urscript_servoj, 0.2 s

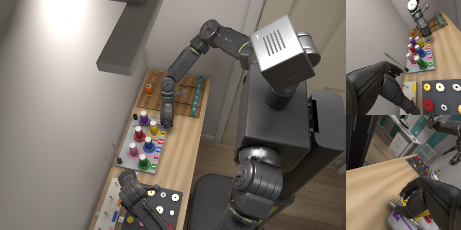R joints 69 52 -114 92 123 -38 -90, 399 -196 65, 0 0 -100, -19 98 0, 24, tips 13 21 104, 18 58 106, 3 58 105, -10 58 102, -23 60 92. L joints 18 47 -26 115 63 -69 -19, 452 188 196, 0 0 -100, -57 82 0, 81, tips 13 10 103, 18 -89 104, 3 -89 105, -11 -90 102, -24 -88 86. Torso joints 819. Base. Camera 236 504 1201, 12 -54 -83, -98 -21 0
servoj([1.2055, 0.9090, -1.9898, 1.5989, 2.1499, -0.6585, -1.5758]) # right
rq_move(180) # right
set_thumb([0.013, 0.021, 0.104]) # right
set_index([0.018, 0.058, 0.106]) # right
set_middle([0.003, 0.058, 0.105]) # right
set_ring([-0.010, 0.058, 0.102]) # right
set_little([-0.023, 0.060, 0.092]) # right
servoj([0.3056, 0.8225, -0.4458, 2.0106, 1.1057, -1.2106, -0.3319]) # left
rq_move(0) # left
set_thumb([0.013, 0.010, 0.103]) # left
set_index([0.018, -0.089, 0.104]) # left
set_middle([0.003, -0.089, 0.105]) # left
set_ring([-0.011, -0.090, 0.102]) # left
set_little([-0.024, -0.088, 0.086]) # left
set_torso([0.819])
set_base([0.000, 0.000, 0.0000])

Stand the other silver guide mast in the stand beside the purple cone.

servoj([1.1626, 0.8733, -1.9846, 1.5407, 2.1755, -0.6424, -1.6215]) # right
rq_move(188) # right
set_thumb([0.013, 0.023, 0.105]) # right
set_index([0.018, 0.054, 0.106]) # right
set_middle([0.003, 0.056, 0.106]) # right
set_ring([-0.010, 0.055, 0.102]) # right
set_little([-0.023, 0.057, 0.092]) # right
servoj([0.3052, 0.8219, -0.4464, 2.0092, 1.1052, -1.2096, -0.3330]) # left
set_base([0.000, 0.000, 0.0001])
